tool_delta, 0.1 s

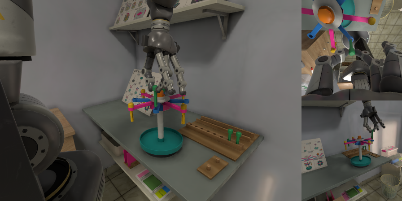R 11 127 518, -12 98 -17, 62 -6 -78, 14, tips 0 -20 175, 30 95 176, 0 17 177, -30 105 172. Base. Camera 444, -1 33 94, 100 4 0

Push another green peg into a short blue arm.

R502500506499499499486t500525488i500500500m500462479r500503498 B500500500
